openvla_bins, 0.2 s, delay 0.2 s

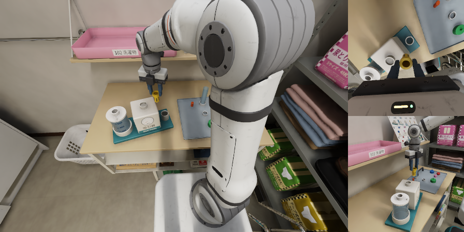R -85 -111 626, 0 62 78, 97 19 -15, 35. Camera 1443, 0 -62 -78

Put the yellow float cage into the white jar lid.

91 135 121 128 128 128 71
